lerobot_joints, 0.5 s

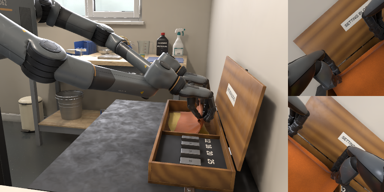R joints 56 16 -66 52 2 -43 79, 778 -13 74, 35 0 -94, 94 1 35, 0, tips 15 27 122, 23 39 120, 6 41 121, -13 47 121. L joints 57 40 -78 62 14 -24 77, 790 173 72, 33 -4 -94, -93 13 -34, 0, tips 17 -25 123, 23 -41 121, 6 -42 121, -13 -47 121. Torso joints 707. Base. Camera 652 -824 368, -10 96 -27, 99 11 1
{"right_j1.pos": 56.5, "right_j2.pos": 15.6, "right_j3.pos": -66.1, "right_j4.pos": 51.7, "right_j5.pos": 2.0, "right_j6.pos": -43.5, "right_j7.pos": 78.9, "right_grip.pos": 0, "right_thumb_x.pos": 15.2, "right_thumb_y.pos": 26.6, "right_thumb_z.pos": 122.2, "right_index_x.pos": 22.8, "right_index_y.pos": 39.4, "right_index_z.pos": 120.5, "right_middle_x.pos": 5.6, "right_middle_y.pos": 41.2, "right_middle_z.pos": 121.2, "right_ring_x.pos": -12.6, "right_ring_y.pos": 47.4, "right_ring_z.pos": 120.6, "left_j1.pos": 57.4, "left_j2.pos": 40.5, "left_j3.pos": -77.6, "left_j4.pos": 61.9, "left_j5.pos": 14.4, "left_j6.pos": -24.4, "left_j7.pos": 76.7, "left_grip.pos": 0, "left_thumb_x.pos": 16.9, "left_thumb_y.pos": -25.5, "left_thumb_z.pos": 122.6, "left_index_x.pos": 23.0, "left_index_y.pos": -40.8, "left_index_z.pos": 121.1, "left_middle_x.pos": 5.6, "left_middle_y.pos": -41.6, "left_middle_z.pos": 121.5, "left_ring_x.pos": -12.6, "left_ring_y.pos": -47.3, "left_ring_z.pos": 121.0, "t1.pos": 707.4, "forward.pos": 0.0, "left.pos": 0.0, "turn_left.pos": 0.0}

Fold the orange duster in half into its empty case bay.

{"right_j1.pos": 60.3, "right_j2.pos": 20.2, "right_j3.pos": -61.5, "right_j4.pos": 61.7, "right_j5.pos": 9.7, "right_j6.pos": -51.7, "right_j7.pos": 70.6, "right_grip.pos": 0, "right_thumb_x.pos": 18.6, "right_thumb_y.pos": 45.4, "right_thumb_z.pos": 116.3, "right_index_x.pos": 22.3, "right_index_y.pos": 32.8, "right_index_z.pos": 116.9, "right_middle_x.pos": 5.6, "right_middle_y.pos": 39.3, "right_middle_z.pos": 119.9, "right_ring_x.pos": -12.1, "right_ring_y.pos": 47.3, "right_ring_z.pos": 120.5, "left_j1.pos": 66.8, "left_j2.pos": 46.6, "left_j3.pos": -81.6, "left_j4.pos": 69.8, "left_j5.pos": 28.3, "left_j6.pos": -29.0, "left_j7.pos": 70.7, "left_grip.pos": 0, "left_thumb_x.pos": 18.9, "left_thumb_y.pos": -46.8, "left_thumb_z.pos": 115.8, "left_index_x.pos": 22.5, "left_index_y.pos": -33.1, "left_index_z.pos": 117.0, "left_middle_x.pos": 5.6, "left_middle_y.pos": -39.0, "left_middle_z.pos": 120.0, "left_ring_x.pos": -13.0, "left_ring_y.pos": -47.2, "left_ring_z.pos": 121.0, "t1.pos": 708.3, "forward.pos": 0.0, "left.pos": 0.0, "turn_left.pos": 0.0}
